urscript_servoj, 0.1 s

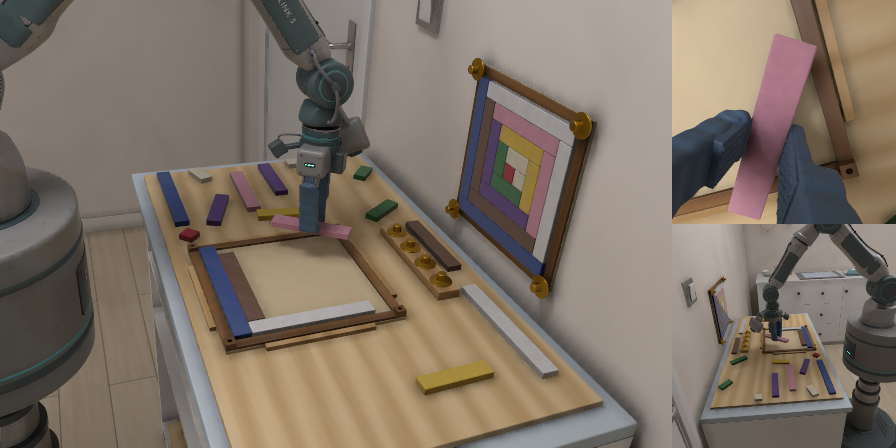R joints 2 40 107 -5 35 37, 554 -36 874, -3 -5 -100, 58 81 -6, 26. Torso joints 200. Base. Camera 171 -997 1446, 35 80 -49, 93 -37 6
servoj([0.0433, 0.6904, 1.8638, -0.0913, 0.6179, 0.6519])
rq_move(181)
set_torso([0.200])
set_base([0.000, 0.000, 0.0000])

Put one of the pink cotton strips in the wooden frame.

servoj([0.1524, 0.6595, 1.9409, -0.1721, 0.5620, 0.3701])
rq_move(194)
set_base([0.000, 0.000, -0.0002])
